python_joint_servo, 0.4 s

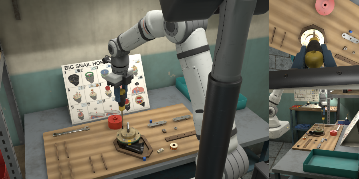R joints -15 22 101 0 56 165, 560 136 1098, 1 0 -100, 50 -87 0, 31. Torso joints 565. Base. Camera -400 420 1704, 82 -29 -50, -34 -94 -1
arm.servo_j([-0.267, 0.386, 1.763, -0.002, 0.985, 2.885])
arm.gripper.move(0.031)
torso.move(0.565)
base.move(0.000, 0.000, 0.000)

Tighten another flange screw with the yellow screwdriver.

arm.servo_j([-0.259, 0.382, 1.748, 0.016, 1.009, 2.248])
arm.gripper.move(0.022)
